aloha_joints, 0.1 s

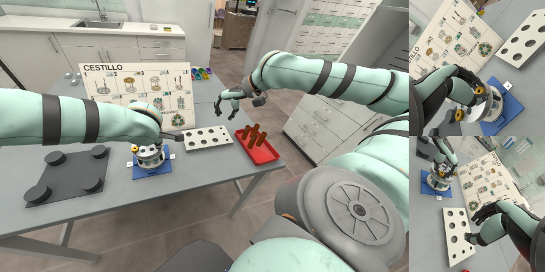R joints 105 122 -92 130 116 -59 26, 396 -372 202, 1 0 -100, 94 34 0, 28, tips 13 19 104, 20 60 105, 5 59 105. L joints 124 18 -102 92 90 -61 106, 466 -151 115, 0 0 -100, -92 40 0, 15, tips 14 -26 104, 20 -53 105, 5 -54 105. Torso joints 222. Base. Camera 138 -56 497, 52 -47 -71, -60 -80 9
[2.164, 0.306, -1.788, 1.606, 1.564, -1.069, 1.851, 0.19, 0.014, -0.026, 0.104, 0.020, -0.053, 0.105, 0.005, -0.054, 0.105, 1.835, 2.133, -1.602, 2.268, 2.025, -1.023, 0.449, 0.35, 0.013, 0.019, 0.104, 0.020, 0.060, 0.105, 0.005, 0.059, 0.105, 0.222, 0.000, 0.000, 0.000]

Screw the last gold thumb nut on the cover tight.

[2.026, 0.410, -1.691, 1.604, 1.549, -0.849, 1.210, 0.00, 0.013, -0.037, 0.102, 0.019, -0.049, 0.104, 0.005, -0.049, 0.103, 1.835, 2.134, -1.603, 2.266, 2.027, -1.023, 0.444, 0.35, 0.013, 0.019, 0.104, 0.020, 0.060, 0.105, 0.005, 0.059, 0.105, 0.222, 0.000, 0.000, 0.000]
